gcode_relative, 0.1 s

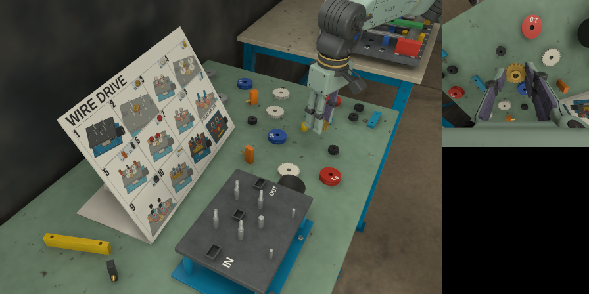R 643 101 927, 0 -1 -100, 39 92 -1, 36. Base. Camera 484 856 1467, 38 -66 -65, -87 -49 0

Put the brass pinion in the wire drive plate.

G91 G1 X0.0 Y25.0 Z5.9 A0.0 B0.0 C0.0 S0.0
